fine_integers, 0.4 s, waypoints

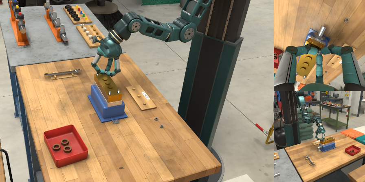R 501 -233 116, 9 -6 -99, -80 59 -11, 10, tips 0 -13 137, 12 7 137, -11 7 137. Base. Camera 1417 469 807, -72 -43 -55, -56 82 9
50071,-23292,11606,-13880,27518,-1544,1045,0,-1347,13667,1207,697,13699,-1141,659,13692,0,0,0

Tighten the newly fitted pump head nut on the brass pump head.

50058,-23279,11437,-7100,29781,-1183,0,0,-999,13395,688,386,13328,-594,332,13299,-2,0,1
